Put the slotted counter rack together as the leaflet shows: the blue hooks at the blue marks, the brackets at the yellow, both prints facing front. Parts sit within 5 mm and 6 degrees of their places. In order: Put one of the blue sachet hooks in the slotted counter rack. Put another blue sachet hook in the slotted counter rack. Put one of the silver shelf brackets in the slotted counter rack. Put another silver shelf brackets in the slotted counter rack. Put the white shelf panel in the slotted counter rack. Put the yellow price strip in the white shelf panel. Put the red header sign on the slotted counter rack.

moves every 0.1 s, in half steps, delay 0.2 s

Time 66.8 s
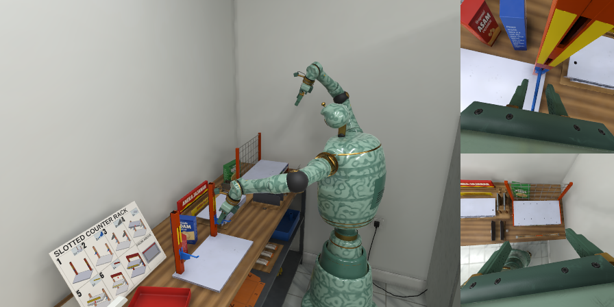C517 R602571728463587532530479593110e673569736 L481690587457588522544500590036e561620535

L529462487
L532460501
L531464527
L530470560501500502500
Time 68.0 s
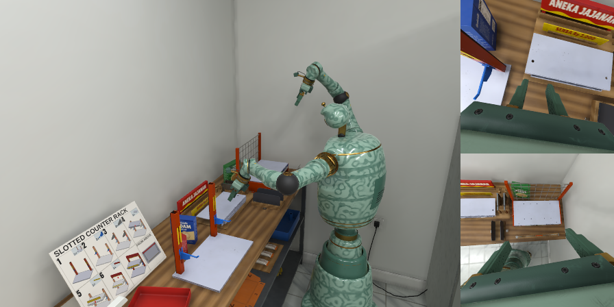C517 R602571728463587532530479593110e673569736 L495676620456587522544500590036e551627543

L501500612
L501500610501500504500
L501504610
L501506610
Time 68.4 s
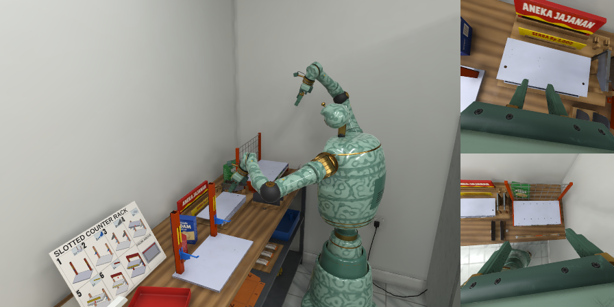C517 R602571728463587532530479593110e673569736 L496676644455586522544499590036e537644563

L499508611501500504500
L498510609
L498510609
L498514607
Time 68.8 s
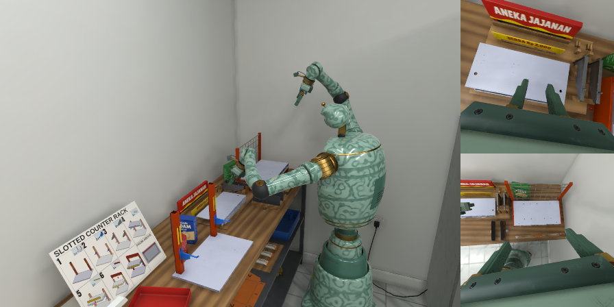C517 R602571728463587532530479593110e673569736 L495677668454586523543500590036e530652588

L498518607503502503500
L497522601
L497528592501500502500
L496532573
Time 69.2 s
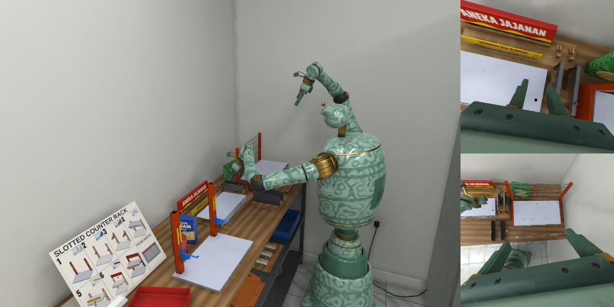C517 R602571728463587532530479593110e673569736 L494680692453585523543499590036e531654611

L496534548
L493530524
L494524506
L495516498
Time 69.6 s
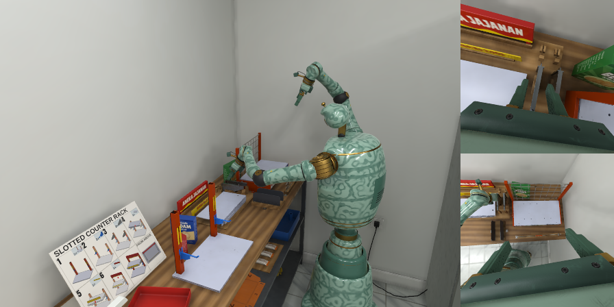C517 R602571728463587532530479593110e673569736 L494687709453585523543500590036e536654628

L497510497
hold
hold
hold
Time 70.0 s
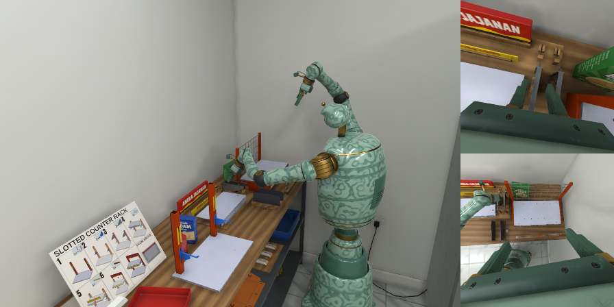C517 R602571728463587532530479593110e673569736 L492690710452585524543499590036e537656628

hold
hold
L500514500
L500532500
L496546501502502499500
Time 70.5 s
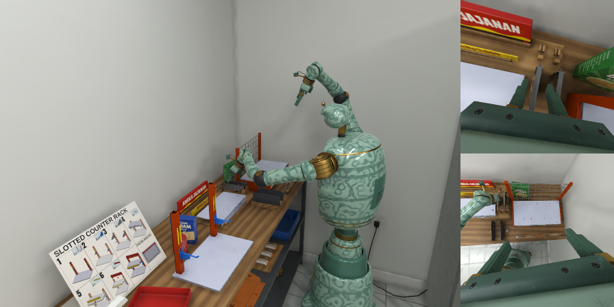C517 R602571728463587532530479593110e673569736 L492691710452585524543499590036e537656628

L492552503
L492548503
L495536504500500500500
L498518501
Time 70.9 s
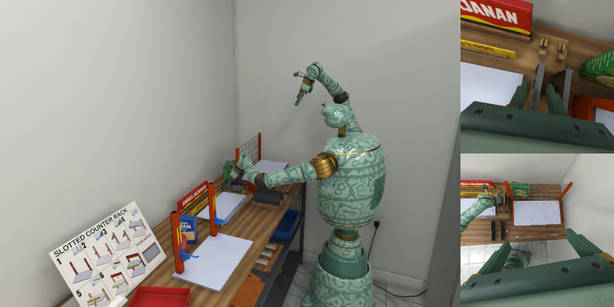C517 R602571728463587532530479593110e673569736 L491701711453585525544498590036e538659628

L500504500
hold
hold
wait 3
L500498500
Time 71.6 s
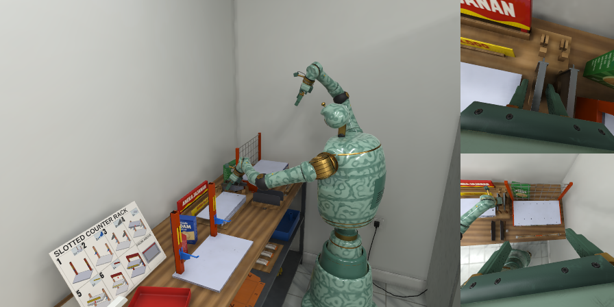C517 R602571728463587532530479593110e673569736 L490705711453585524544499590036e539661629

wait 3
L502498499500500500464
hold
hold
L500500500
hold
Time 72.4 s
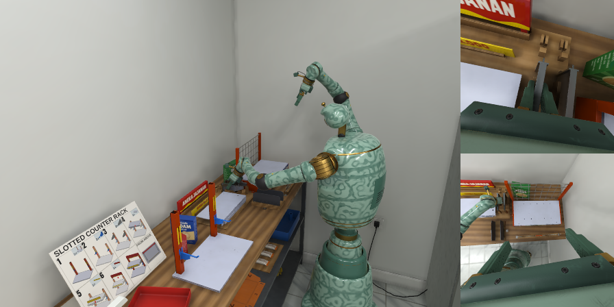C517 R602571728463587532530479593110e673569736 L490705711453585524544499590011e539661629

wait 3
L499502498
hold
hold
L499490498
L499476498
L500456500
L503444497
